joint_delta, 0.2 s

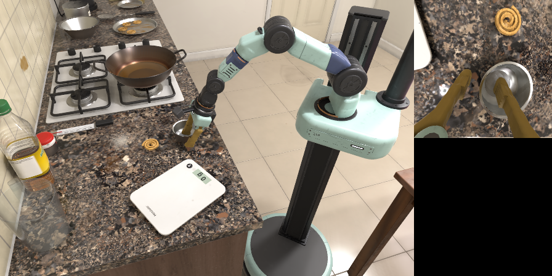R joints 66 53 88 0 17 -19, 237 -390 944, 16 -34 -93, -74 -67 12, 40. Torso joints 823. Camera 858 18 1593, -66 -36 -66, -48 88 0

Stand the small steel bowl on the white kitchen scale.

R500500500500500500460
